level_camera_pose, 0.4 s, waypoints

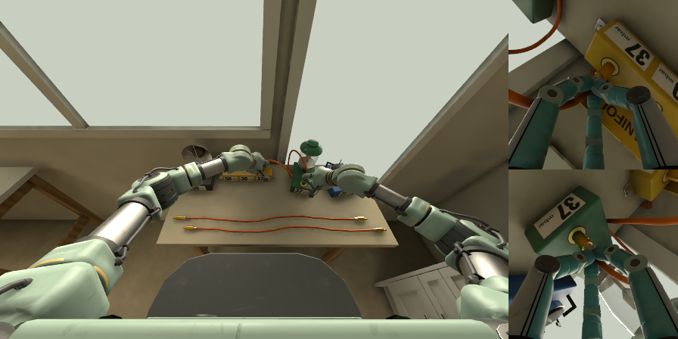R 242 602 482, -29 75 59, -22 -66 72, 2, tips 0 -7 145, 10 3 148, -9 2 148. L 38 602 563, 38 75 55, -34 66 -67, 2, tips 0 6 145, 10 -2 148, -9 -3 148. Base. Head 0 48. Camera 1523, 0 75 67, 100 0 0
R560651371471575559478434572002t500500500i500500500m500500500 L509650391538575555466566433002t500500500i500500500m500500500 B500500500 E500500

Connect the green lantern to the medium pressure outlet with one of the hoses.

R561650370471575560478434572019t500486501i508507498m491508498 L509651391538574555466567433018t500514502i508492499m492493499
